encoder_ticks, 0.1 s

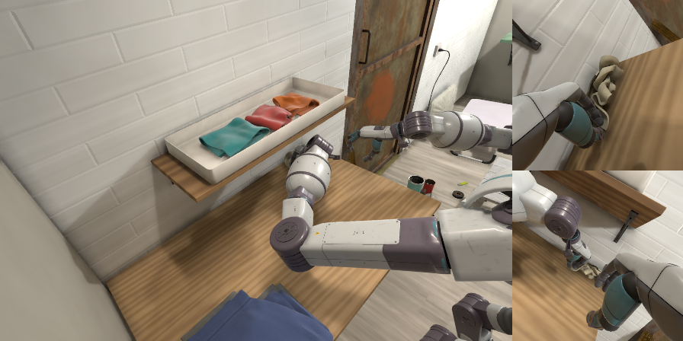R joints 74 47 -50 128 26 -67 49, 700 -77 119, 31 17 -94, 89 31 35, 55, tips 21 21 153, 30 95 155, 6 96 155. L joints 91 35 -68 95 25 -65 32, 883 113 23, 26 26 -93, -90 41 -14, 4, tips 21 -46 153, 30 -71 154, 6 -70 155. Torso joints 374. Base. Camera 48 755 844, 70 -36 -61, -53 -84 -11
2890,2580,1477,3506,2348,1289,2608,55,21,21,153,30,95,155,6,96,155,3083,2449,1270,3130,2337,1306,2412,4,21,-46,153,30,-71,154,6,-70,155,374,0,0,2048

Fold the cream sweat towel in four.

2891,2580,1476,3505,2348,1289,2608,55,21,21,153,30,96,155,6,96,155,3076,2461,1272,3147,2338,1301,2415,4,22,-45,154,30,-70,155,6,-70,155,374,0,0,2048
